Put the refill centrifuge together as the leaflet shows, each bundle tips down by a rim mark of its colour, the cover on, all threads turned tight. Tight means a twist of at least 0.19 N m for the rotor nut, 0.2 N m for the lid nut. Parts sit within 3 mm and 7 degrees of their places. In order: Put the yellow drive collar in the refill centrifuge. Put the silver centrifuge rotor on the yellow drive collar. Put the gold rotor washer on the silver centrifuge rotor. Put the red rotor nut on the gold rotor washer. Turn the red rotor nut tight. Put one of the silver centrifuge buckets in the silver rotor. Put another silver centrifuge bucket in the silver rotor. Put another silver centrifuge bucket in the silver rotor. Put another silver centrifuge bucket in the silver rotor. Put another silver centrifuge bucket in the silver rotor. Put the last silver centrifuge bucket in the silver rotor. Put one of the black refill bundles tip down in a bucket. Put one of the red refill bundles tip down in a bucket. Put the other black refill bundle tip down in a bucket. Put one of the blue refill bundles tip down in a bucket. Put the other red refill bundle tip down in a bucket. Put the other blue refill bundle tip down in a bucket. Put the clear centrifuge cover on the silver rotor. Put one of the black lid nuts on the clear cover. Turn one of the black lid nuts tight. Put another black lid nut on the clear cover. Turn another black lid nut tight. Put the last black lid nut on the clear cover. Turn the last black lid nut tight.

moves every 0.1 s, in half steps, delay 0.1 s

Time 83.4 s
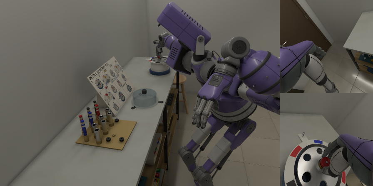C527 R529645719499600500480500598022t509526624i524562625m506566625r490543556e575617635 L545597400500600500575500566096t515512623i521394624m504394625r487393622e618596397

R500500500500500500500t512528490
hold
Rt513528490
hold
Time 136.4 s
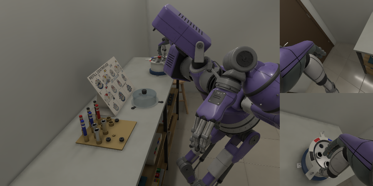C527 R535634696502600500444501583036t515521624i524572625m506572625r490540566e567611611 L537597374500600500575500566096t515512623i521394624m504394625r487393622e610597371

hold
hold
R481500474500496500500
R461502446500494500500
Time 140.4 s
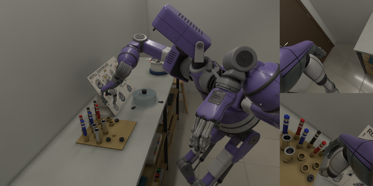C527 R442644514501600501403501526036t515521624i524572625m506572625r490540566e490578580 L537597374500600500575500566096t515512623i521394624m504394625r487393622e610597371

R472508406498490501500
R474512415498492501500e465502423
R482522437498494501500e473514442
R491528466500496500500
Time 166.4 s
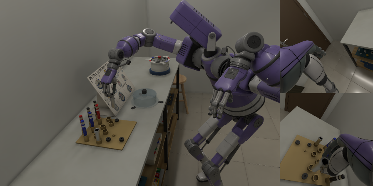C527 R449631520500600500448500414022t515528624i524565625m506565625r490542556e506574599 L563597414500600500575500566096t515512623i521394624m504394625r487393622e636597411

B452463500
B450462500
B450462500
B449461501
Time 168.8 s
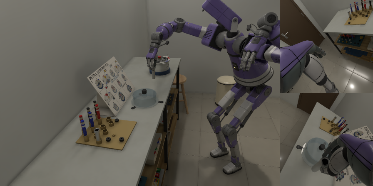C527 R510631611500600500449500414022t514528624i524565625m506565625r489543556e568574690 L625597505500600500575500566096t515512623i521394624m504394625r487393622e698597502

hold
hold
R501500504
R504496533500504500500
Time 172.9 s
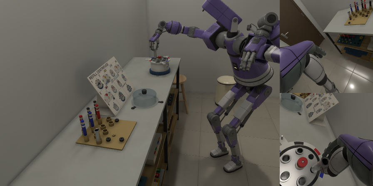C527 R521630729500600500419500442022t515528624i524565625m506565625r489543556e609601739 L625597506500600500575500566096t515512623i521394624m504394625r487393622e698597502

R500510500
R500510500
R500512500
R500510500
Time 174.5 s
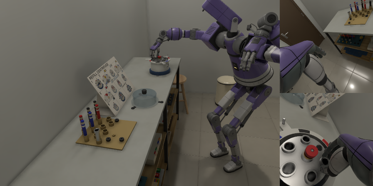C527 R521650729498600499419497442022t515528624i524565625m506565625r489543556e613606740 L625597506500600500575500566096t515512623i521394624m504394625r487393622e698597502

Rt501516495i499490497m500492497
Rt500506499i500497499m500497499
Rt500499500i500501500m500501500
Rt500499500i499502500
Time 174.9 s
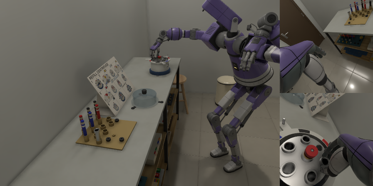C527 R521650729498600499419497442023t515527624i524565625m506565625r489543556e613606740 L625597506500600500575500566096t515512623i521394624m504394625r487393622e698597502

Rt500499500i499502500m500502500
Rt500498500i500502500m500502500
Rt500496500i500505500m500505500r500499502
Rr500499505
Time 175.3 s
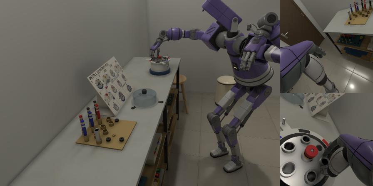C527 R521650729498600499419497442028t515525624i523568625m506568625r489543556e613606740 L625597506500600500575500566096t515512623i521394624m504394625r487393622e698597502

hold
Rr501499505
R499496498r501499505
R501474489500502500500r500499504
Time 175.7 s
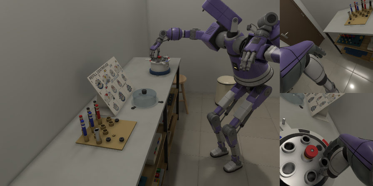C527 R521650729498600499419497442035t515522624i523573625m506572625r490542561e613606740 L625597506500600500575500566096t515512623i521394624m504394625r487393622e698597502

R501450473500504500500r500499503
R500444446500508500500
R499454420500512500500
R501474403500516500500
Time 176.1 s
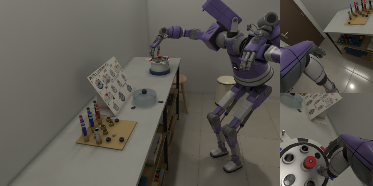C527 R521641722498600499417497445036t515521624i523573625m506572625r490540565e613605740 L625597506500600500575500566096t515512623i521394624m504394625r487393622e698597502

R502492398500516500500
R502502395499516498500
R502506398499516498500
R502506398500516500500
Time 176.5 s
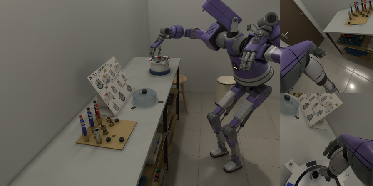C527 R521638700498600500411498455036t515521624i523573625m506572625r490540566e611603740 L625597506500600500575500566096t515512623i521394624m504394625r487393622e698597502

R500504396500516500500
R501504393499516498500
R502506398497516500500
R500506399497516500500e438456455
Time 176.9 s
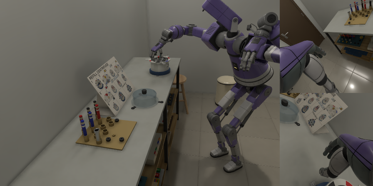C527 R521639677499600500406499466036t515521624i523573625m506572625r490540566e601593735 L625597506500600500575500566096t515512623i521394624m504394625r487393622e698597502

R500504399499516498500
R500506396499518498500
R502504395500518500500
R502504395500516500500
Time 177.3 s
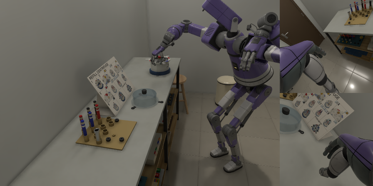C527 R521640655499600500402499478036t515521624i523573625m506572625r490540566e587582723 L625597506500600500575500566096t515512623i521394624m504394625r487393622e698596502

R500504399498516501500
R500504402497516500500
R500504412499514498500
R502504426500512500500e468492426
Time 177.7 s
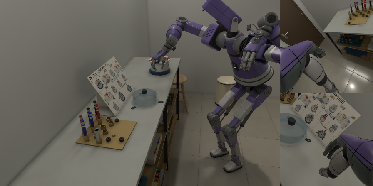C527 R521641632500600500400500491036t515521624i523573625m506572625r490540566e574574703 L625597506500600500575500566096t515512623i521394624m504394625r487393622e698596502

R501502445500508500500
R500500472500504500500
hold
hold
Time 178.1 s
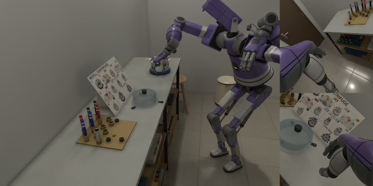C527 R522642620500600500400500497036t515521624i523573625m506572625r490540566e568572690 L625597506500600500575500566096t515512623i521394624m504394625r487393622e698597502

hold
hold
hold
B501501500
B503503500
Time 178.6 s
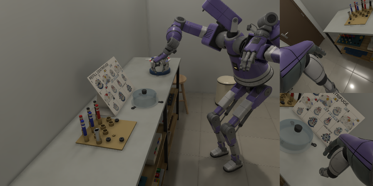C527 R522642620500600500400500497036t515521624i523573625m506572625r490540566e568572690 L625597506500600500575500566096t515512623i521394624m504394625r487393622e698597502

B507506500
B511509500
B515512500
B518514500
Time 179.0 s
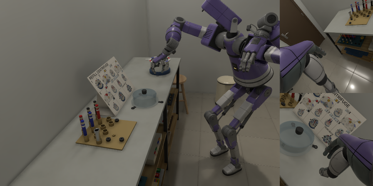C527 R519642616500600500400500497036t515521624i523573625m506572625r490540566e567572687 L623597502500600500575500566096t515512623i521394624m504394625r487393622e696597499

B521517500
B525520500
B528523500
B531525500
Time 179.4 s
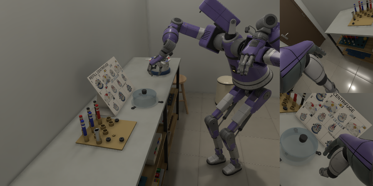C527 R513642606500600500400500497036t515521624i523573625m506572625r490540566e560572678 L616597491500600500575500566096t515512623i521394624m504394625r487393622e690597489

B533527499
B535529499
B538532500
B540533500
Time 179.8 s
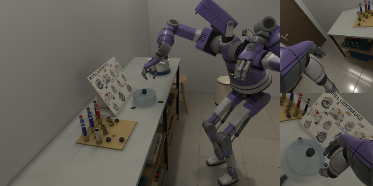C527 R502642589500600500400500497036t515521624i523573625m506572625r490540566e550572662 L605597475500600500575500566096t515512623i521394624m504394625r487393622e679597473

B543535500
B544536500
B544536500
B546537499
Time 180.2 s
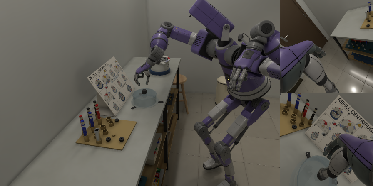C527 R489642568500600500400500497036t515521624i523573625m506572625r490540566e538572641 L592597454500600500575500566096t515512623i521394624m504394625r487393622e667597453

B547538499
B548539500
B547539500
B546539500
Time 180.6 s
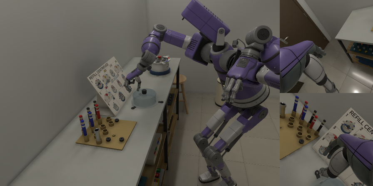C527 R474642545500600500400500498036t515521624i523573625m506572625r490540566e523572619 L577597431500600500575500566096t515512623i521394624m504394625r487393622e652597430

B546538500
B547538500
B546538499
B544536499
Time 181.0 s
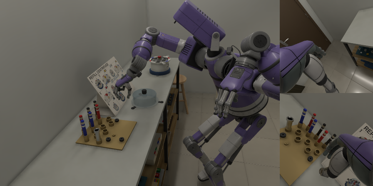C527 R460642523500600500400500498036t515521624i523573625m506572625r490540566e509572596 L563597408500600500575500566096t515512623i521394624m504394625r487393622e638597408

B543535500
B542534500
B539532500
B537530500
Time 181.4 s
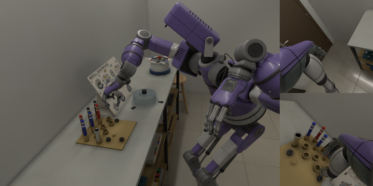C527 R447642503500600500400500498036t515521624i523573625m506572625r490540566e496572575 L550597388500600500575500566096t515512623i521394624m504394625r487393622e624597387

B534528500
B532526500
B529524500
B526522500
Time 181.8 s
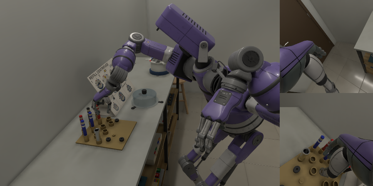C527 R437642486500600500400500498036t515521624i523573625m506572625r490540566e485572559 L540597372500600500575500566096t515512623i521394624m504394625r487393622e614597370

B523519499
B520516499
B517513500
B513510500
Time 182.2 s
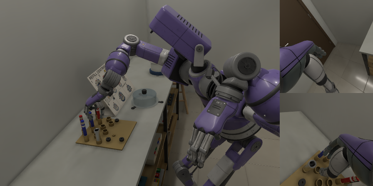C527 R430642476500600500400500498036t515521624i523573625m506572625r490540566e478572547 L533597361500600500575500566096t515512623i521394624m504394625r487393622e606597359

B509508500
B505505500
hold
hold
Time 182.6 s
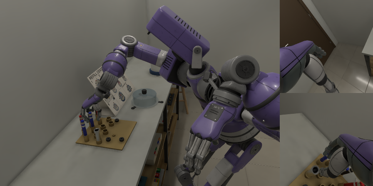C527 R428642472500600500400500498036t515521624i523573625m506572625r490540566e475572543 L530597357500600500575500566096t515512623i521394624m504394625r487393622e603597354

R501502502
R507516502
R510532502
R507536502
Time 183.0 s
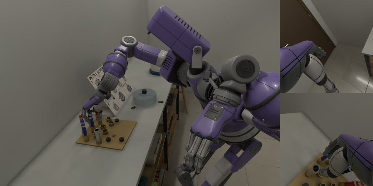C527 R429644473500600500400500498036t515521624i523573625m506572625r490540566e475573543 L531597358500600500575500566096t515512623i521394624m504394625r487393622e603597354

R504530502
R503516500
hold
hold
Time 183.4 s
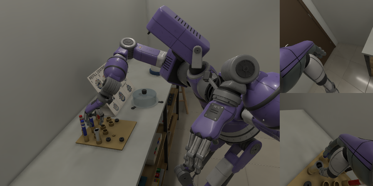C527 R430649473500600500400500498036t515521624i523573625m506572625r490540566e474575542 L530597357500600500575500566096t515512623i521394624m504394625r487393622e603597354

R499518498
R497536500e490528498
R497544500e488546505
R499536498
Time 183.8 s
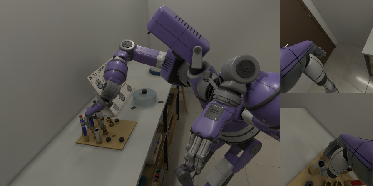C527 R429655473500600500400500498036t515521624i523573625m506572625r490540566e473578542 L530597357500600500575500566096t515512623i521394624m504394625r487393622e603597354

R500522500
hold
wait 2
Rt500504500i500495500m500495500
hold
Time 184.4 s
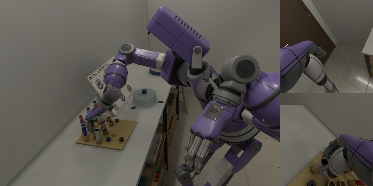C527 R429659473500600500400500498036t515521624i523573625m506572625r490540566e472583542 L530597358500600500575500566096t515512623i521394624m504394625r487393622e603597354

Rt500504500i500495500m500495500
Rt500503500i500495500m500495500
Rt500503500i500495500m500495500
Rt500499500i500497500m501500500
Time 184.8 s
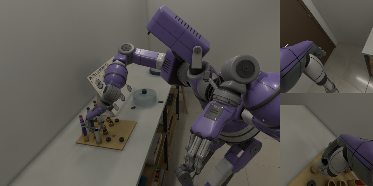C527 R429658473500600500400500498026t515525624i523567626m506566625r490540566e472583542 L530597357500600500575500566096t515512623i521394624m504394625r487393622e603597354

Rt501508498i500497499m500497498
Rt502518496i499494498m500493497r500500497
Rt503524493i499490497m499490496
Rr500500497
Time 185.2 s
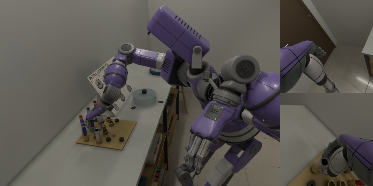C527 R429658473500600500400500498024t515526624i524565625m506565625r490540565e472583542 L530597357500600500575500566096t515512623i521394624m504394625r487393622e603597354

Rt502522493i498488496m500488496r500500497
hold
Rr500500497
hold
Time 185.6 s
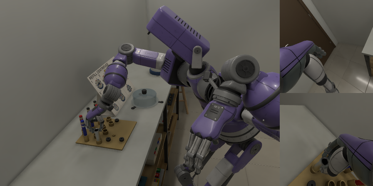C527 R429658473500600500400500498022t515527624i524565625m506564625r490540561e472583542 L530597357500600500575500566096t515512623i521394624m504394625r487393622e603597354

Rr500501497
R500482500
R500452500
R502434499r500501499
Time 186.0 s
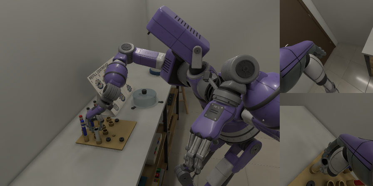C527 R429656473500600500400500498022t515527624i524565625m506564625r490541557e472582542 L530597357500600500575500566096t515512623i521394624m504394625r487393622e603597354

R502436499
R500454500
Rr500501499
R500496500
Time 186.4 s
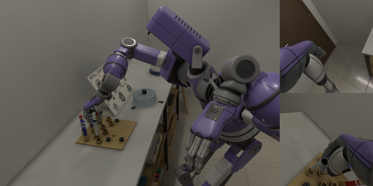C527 R429644473500600500400500498022t515527624i524565625m506564625r490542557e474576544 L531597357500600500575500566096t515512623i521394624m504394625r487393622e603597354

hold
hold
B499499500
B497495500
B493489500
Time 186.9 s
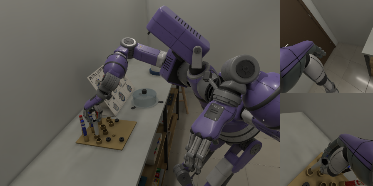C527 R429644473500600500400500498022t515527624i524565625m506564625r490543556e475575544 L530597358500600500575500566096t515512623i521394624m504394625r487393622e603597354

B488483500
B485478501
B482474501
B479470501
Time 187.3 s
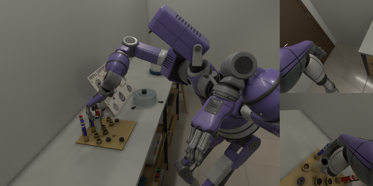C527 R432644481500600500400500498022t515527624i524565625m506564625r490543556e477575552 L533597365500600500575500566096t515512623i521394624m504394625r487393622e605597362

R500500503 B477468500
B476466500
B476465501
B476464501
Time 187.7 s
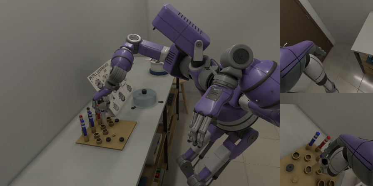C527 R437644497500600500400500498022t515527624i524565625m506564625r490543556e482575568 L538597382500600500575500566096t515512623i521394624m504394625r487393622e611597378

B477466500
B478469500
B480471501
B482474501
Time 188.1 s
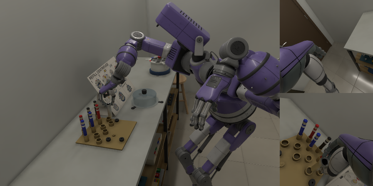C527 R442644514500600500400500498022t515527624i524565625m506564625r490543556e486575585 L543597399500600500575500566096t515512623i521394624m504394625r487393622e616597396

B486479500
B489484500
B493490500
B497496500
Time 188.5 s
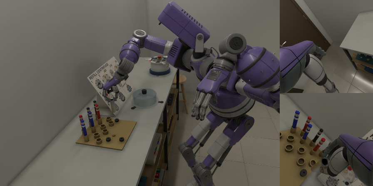C527 R445644526500600500400500497022t515527624i524565625m506564625r490543556e490575597 L547597411500600500575500566096t515512623i521394624m504394625r487393622e619597407

hold
hold
R511492530500506500500
R525484565500512500500
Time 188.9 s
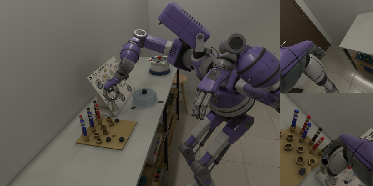C527 R445644526500600500400500497022t515527624i524565625m506564625r490543556e490575598 L547597411500600500575500566096t515512623i521394624m504394625r487393622e620597408

R532484587500516500500
R536488595500518500500
R537490599500518500500
R538490603502518499500
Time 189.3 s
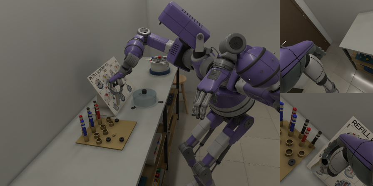C527 R452641543499600500400499508022t515527624i524565625m506564625r490543556e498575613 L547597412500600500575500566096t515512623i521394624m504394625r487393622e620597408

R538490603502518499500e561538581
R538490603502520499500
R538490603502520499500
R540490602502518499500
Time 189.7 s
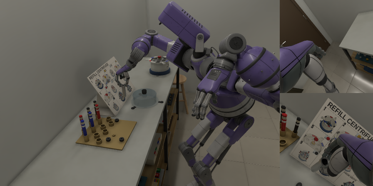C527 R460639566499600500403499522022t515527624i524565625m506564625r490543556e511583631 L547597412500600500575500566096t515512623i521394624m504394625r487393622e620597408

R540492602502518499500
R538492603502520499500
R539492605502520499500
R538492603502518499500e580586519
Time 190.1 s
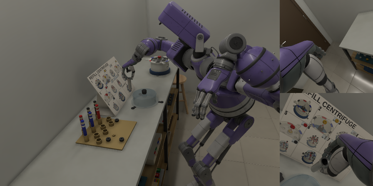C527 R469636588499600499407499536022t515527624i524565625m506564625r490543556e530600645 L547597412500600500575500566096t515512623i521394624m504394625r487393622e620597408

R538490603502518499500e577574509
R541490606503520497500
R538490603502520499500
R539492605502520499500e573536497
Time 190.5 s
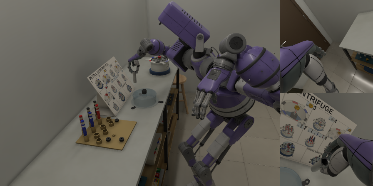C527 R477634610499600500413500548022t515527624i524565625m506564625r490543556e547618647 L547597412500600500575500566096t515512623i521394624m504394625r487393622e619597408

R538492603502520499500e577508502
R539490605502520499500e574496502
R538490603502518499500e566496498
R538490603502518499500e552504494
